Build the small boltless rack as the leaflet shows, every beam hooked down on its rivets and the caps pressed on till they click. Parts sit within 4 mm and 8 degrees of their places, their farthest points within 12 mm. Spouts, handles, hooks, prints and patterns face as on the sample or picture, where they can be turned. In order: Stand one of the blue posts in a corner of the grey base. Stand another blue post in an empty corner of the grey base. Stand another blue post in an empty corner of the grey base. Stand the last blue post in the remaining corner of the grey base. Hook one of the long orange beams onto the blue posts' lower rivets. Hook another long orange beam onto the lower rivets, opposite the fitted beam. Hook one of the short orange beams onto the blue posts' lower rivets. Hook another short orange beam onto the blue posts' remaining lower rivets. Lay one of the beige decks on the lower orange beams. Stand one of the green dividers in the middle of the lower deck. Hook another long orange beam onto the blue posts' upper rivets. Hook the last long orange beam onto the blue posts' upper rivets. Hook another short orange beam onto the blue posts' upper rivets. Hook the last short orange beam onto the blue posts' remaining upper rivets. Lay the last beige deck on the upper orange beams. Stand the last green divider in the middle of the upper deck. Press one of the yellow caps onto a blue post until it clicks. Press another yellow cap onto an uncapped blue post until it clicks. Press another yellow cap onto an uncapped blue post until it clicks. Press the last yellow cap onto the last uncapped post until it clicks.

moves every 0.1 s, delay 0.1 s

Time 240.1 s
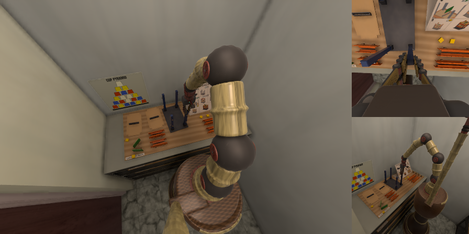C558 R522698390499600500594501534019e533549321

R500500499500500500523
hold
hold
hold
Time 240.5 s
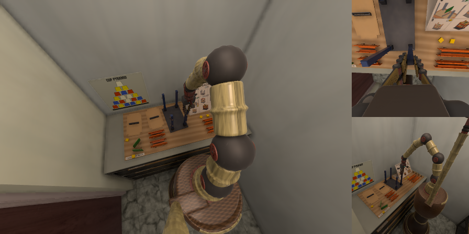C558 R522698390499600500594501534020e533550322

R501499499
hold
hold
hold
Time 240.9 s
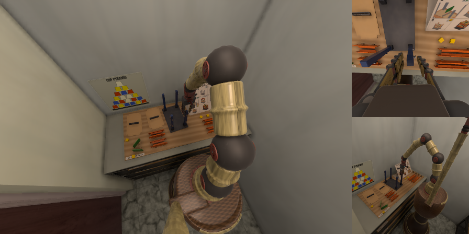C558 R522699390499600499594501534042e533550321

R501495499
R501489500
R501479500500500500478
R502469499
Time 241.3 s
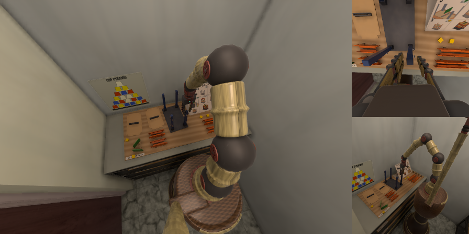C558 R522696390499600500594501534042e533549320

R507463498500497500500
R515463498500492500500
R524474498500488500500
R532490499500484500500
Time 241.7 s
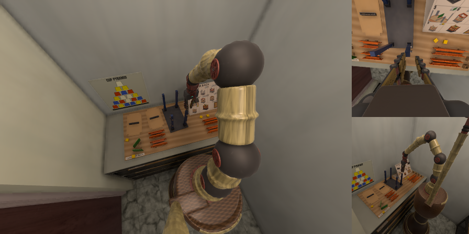C558 R527681390499600500590501543020e537542312

R537506499499482500500
R538516499499481500500
R538521498500481499500
R538524497501481499500
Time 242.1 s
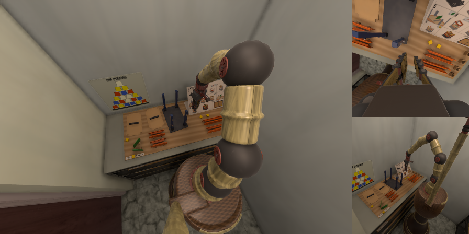C558 R540685390498600499578502563020e541543313

R537527496501481499500
R537529497501481499500
R537531497500481499500
R537532497500481499500
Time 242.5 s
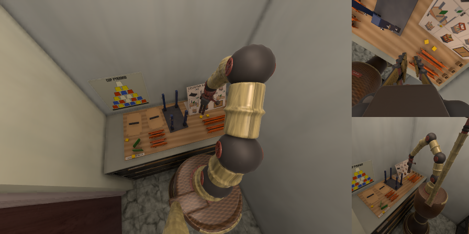C558 R556697389499600499558501582020e548548319

R537533498501481499500
R537533497501480499500
R537534497501480499500
R536534497501481499500
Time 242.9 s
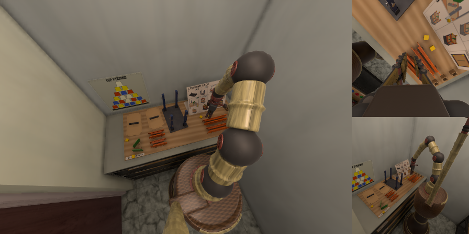C558 R571712388499600499532501595020e557556327

R536534497500481499500
R536533497500481499500
R536533497501481499500
R536533497501481499500
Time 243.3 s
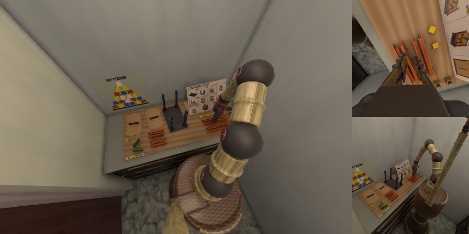C558 R586727387499600499505501600020e567567334

R534531497501482499500
R530528498501484499500
R522521498501487499500
R514514498500491499500
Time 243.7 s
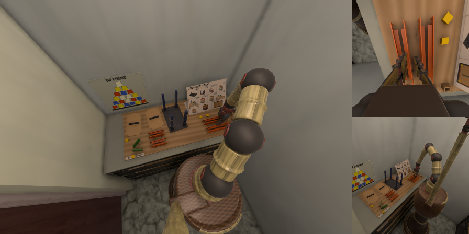C558 R600740387499600499481501598020e577578339

R508506499500495499500
R503501499
hold
hold
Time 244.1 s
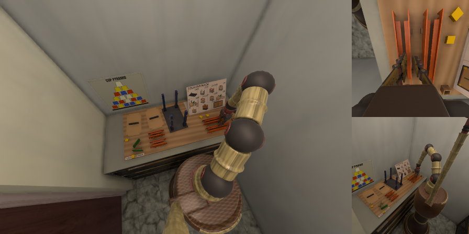C558 R603743387499600499474501597020e581582340

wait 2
R498498499
hold
R498498498
hold
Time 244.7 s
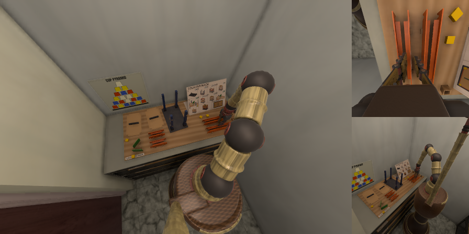C558 R603743387500600499474501597020e580582340

hold
hold
R499501499
R499505499501500500500
R499510499
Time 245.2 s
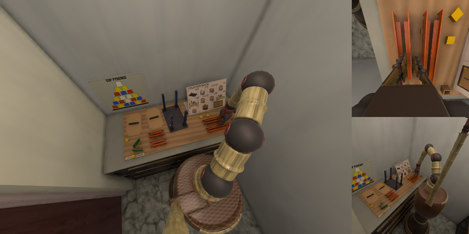C558 R603743387500600499474501597020e580582340

R500512499501501500480
R500511499
R500507499
R499503498
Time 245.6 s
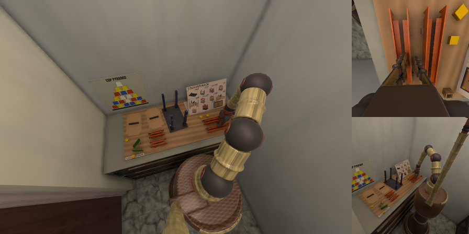C558 R603748387499600500475500597020e582586342

hold
hold
hold
hold
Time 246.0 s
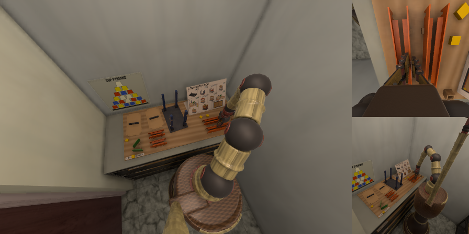C558 R603750387499600500475500597003e582587342

hold
R499492499
R499484499
R496472501500502500500
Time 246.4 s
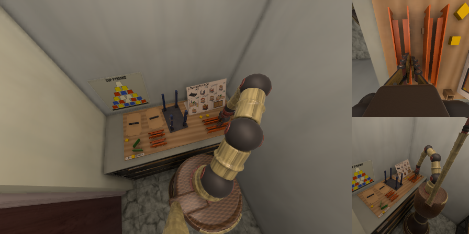C558 R602748386499600500475500597002e581585341

R490463503499504500500
R480458509499510499500
R470459513498515499500
R463464516498518500500
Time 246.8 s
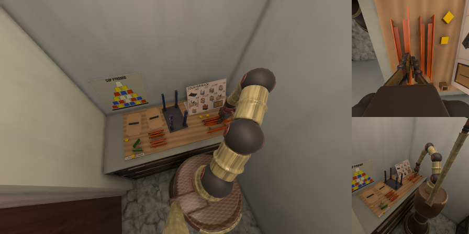C558 R597734389500600500485500599002e573574338

R462469516499519500500
R462473516499520500500
R462475516499520500500
R462477515499519500500
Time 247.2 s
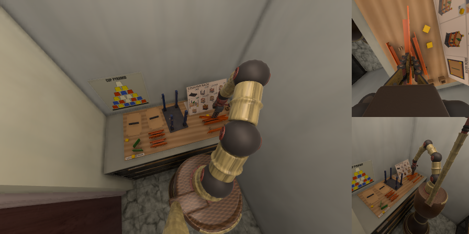C558 R584723395501600497509502600002e565568337

R462478515499519500500
R462479516499519499500
R462481516499519499500
R462482515499519499500
